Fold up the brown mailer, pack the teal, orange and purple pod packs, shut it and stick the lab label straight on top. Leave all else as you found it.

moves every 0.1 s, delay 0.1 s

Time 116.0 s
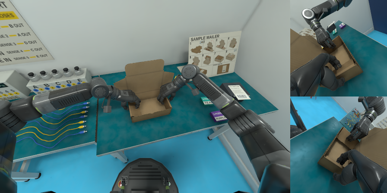C552 R532631343505600504402505479025t515527625i524567625m506567625r491540565l479539560e596594288 L481628330507600502404508473033t515477624i523429625m506429625r490460563l479461557e387575286 E500547

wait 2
Rr499501507 L499502500
L498503500500500501500
L497504499
L497504499
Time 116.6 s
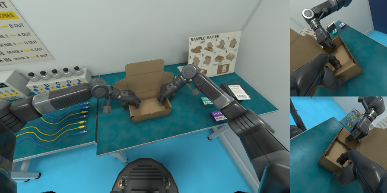C552 R532631343505600504402505479025t515527625i524567625m506567625r490540565l479539560e596594288 L481629330507600502404507473033t515477624i523429625m506429625r490460563l479461557e387575286 E500547

L496504499499500501500
Rr500500507 L496504500
L496504500t500496500i500504500m500505500
L497504500i500504500
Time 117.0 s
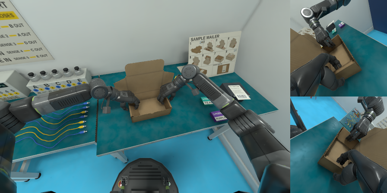C552 R532631343505600504402505479025t515527625i524567625m506567625r490540565l479539560e595594288 L479630330506600502404507473033t515477624i524429625m506428625r490460563l479461557e386575285 E500547

Rr499501507 L497503500
L498502500m500504499
Lt500497500i500504500m500505499
Rr500501507 Lt500496499i500505500m500506499
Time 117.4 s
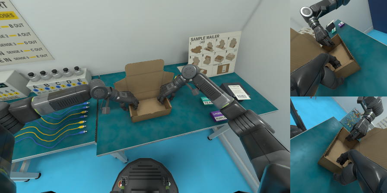C552 R532631343505600504402505479025t515527625i524567625m506567625r490540565l479539560e595594288 L479631330506600502404506473027t515473624i524431625m506431625r490460563l479461557e386575285 E500547

Lt500495499i499505499m500507499
Lt500494499i499506499m500507499r500499499
R500500501500500500500 L500500500t500494499i499506499m500507498
Lt500494499i500506499m499508498
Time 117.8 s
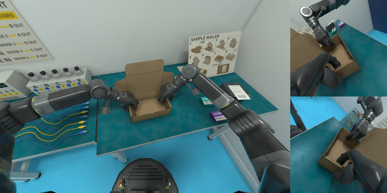C552 R532631343505600504402505479025t515527625i524567625m506567625r490540566l479539560e596594288 L479631330506600502404506473017t516468623i523435625m507435625r490459562l479461557e386575285 E500547

Lt501493498i500507498m499508497l500499499
Rr500501504 L499499500t501491498m499508498r499500499
Rr500501503 Lt501489497i499507499m500508498
R500504498498500499500 Lt501488496i499507498m500509497
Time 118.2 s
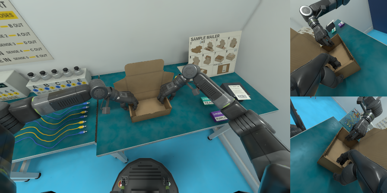C552 R532630343504600505402505479025t515527625i524567625m506567625r490540570l479539560e596594287 L479631329506600502404506473015t516467623i524437625m506436625r490459561l479460556e386575284 E500547

R501510497496500497500r500501502 L499500498t501486496i498509498m500511497r500500499l500500499
R501515496495500496500r500501502 L498500497t501485495i498510497m499511496
Rr500501501 L498500497500500501500t502484494m499512495
R503514496r500500503 Lt502483494i499511496m499513494
